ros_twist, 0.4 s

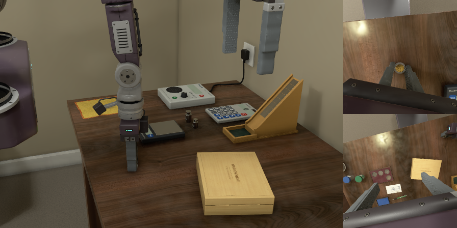R 497 -276 407, 0 0 -100, 0 100 0, 110. L 381 80 14, 0 0 -100, 32 95 0, 28. Camera 165 -847 599, 30 86 -42, 94 -33 1

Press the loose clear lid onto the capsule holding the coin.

right_twist: {linear: {x: 0.002, y: 0.000, z: -0.001}, angular: {x: 0.00, y: 0.00, z: 0.00}}
right_gripper: {position: 0.110}
left_twist: {linear: {x: 0.002, y: 0.000, z: 0.013}, angular: {x: 0.00, y: 0.00, z: -0.01}}
left_gripper: {position: 0.043}
